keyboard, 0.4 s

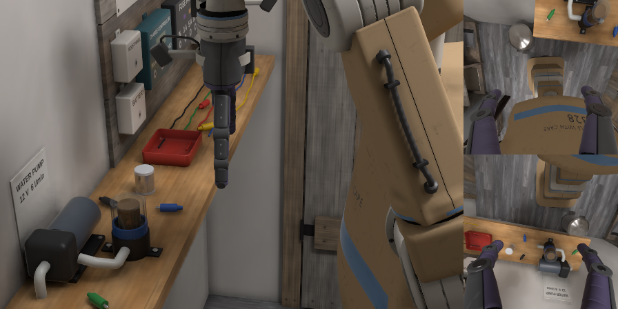R -24 425 1119, 0 100 0, -6 0 -100, 123, tips 0 -70 146, 0 69 147. L -14 422 872, 0 100 0, 6 0 100, 126, tips 0 75 146, 0 -74 147. Base. Camera 707, -1 44 90, 100 1 0

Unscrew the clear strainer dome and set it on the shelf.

R> a64 f62 s17 x27 thumb 0 6 0 index 0 -5 0 L> a1
